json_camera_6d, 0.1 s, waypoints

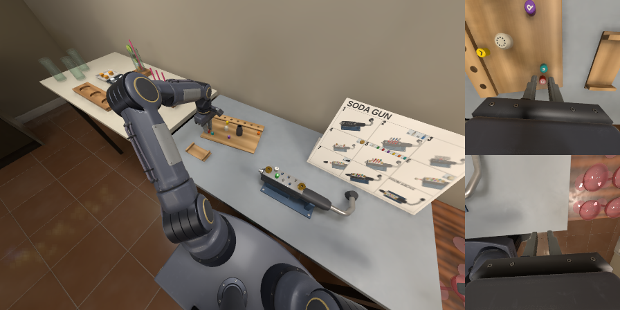R 513 294 326, 0 58 81, 84 44 -32, 20. L -130 -135 825, 0 58 81, -56 67 -48, 22. Base. Head 33 54. Camera 620, 0 -58 -81
{"right": {"position": [0.513, 0.294, 0.326], "rotation": [0.543, -0.684, 0.487, 0.840, 0.441, -0.317], "gripper": 0.020}, "left": {"position": [-0.130, -0.135, 0.825], "rotation": [0.829, 0.452, -0.329, -0.560, 0.673, -0.483], "gripper": 0.022}, "base": [0.000, 0.000, 0.000], "head": [0.567, 0.948]}

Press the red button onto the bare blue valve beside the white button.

{"right": {"position": [0.513, 0.294, 0.326], "rotation": [0.539, -0.685, 0.490, 0.842, 0.437, -0.315], "gripper": 0.020}, "left": {"position": [-0.130, -0.136, 0.824], "rotation": [0.829, 0.453, -0.329, -0.560, 0.673, -0.483], "gripper": 0.000}, "base": [0.000, 0.000, 0.000], "head": [0.562, 0.947]}
